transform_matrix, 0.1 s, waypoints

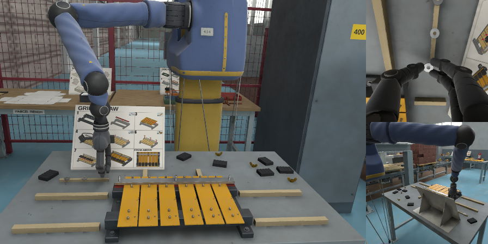R 614 -573 59, -2 0 -100, -100 7 2, 11, tips 0 -17 176, 15 16 177, -15 16 178. Base. Camera 1698 -452 607, -94 17 -30, 17 98 5
matrix: -0.069 -0.997 -0.017 0.614 -0.998 0.069 0.004 -0.573 -0.003 0.017 -1.000 0.059; gripper: 0.011; thumb: 0.000 -0.017 0.176; index: 0.015 0.016 0.177; middle: -0.015 0.016 0.178
base: 0.000 0.000 0.000

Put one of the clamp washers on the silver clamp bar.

matrix: -0.069 -0.998 -0.009 0.668 -0.998 0.069 -0.007 -0.540 0.008 0.009 -1.000 0.096; gripper: 0.000; thumb: 0.000 -0.013 0.174; index: 0.015 0.012 0.176; middle: -0.015 0.010 0.176
base: 0.000 0.000 -0.001
